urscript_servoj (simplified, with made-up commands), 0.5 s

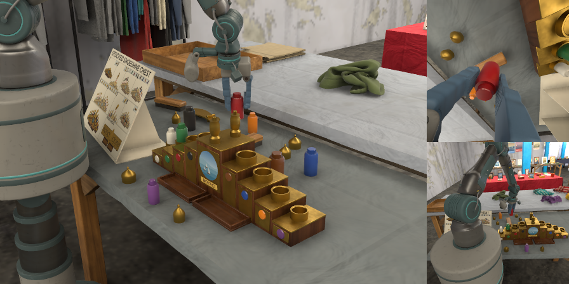R joints 18 47 101 24 31 -100, 589 -131 883, 11 18 -98, -87 49 -1, 36. Torso joints 252. Base. Camera -52 -1373 1340, 39 84 -38, 90 -43 -3
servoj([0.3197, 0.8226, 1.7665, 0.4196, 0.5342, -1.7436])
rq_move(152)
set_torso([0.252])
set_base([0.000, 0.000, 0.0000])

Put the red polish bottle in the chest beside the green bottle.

servoj([0.4965, 0.6790, 2.0040, 0.3365, 0.5892, -2.3811])
rq_move(179)
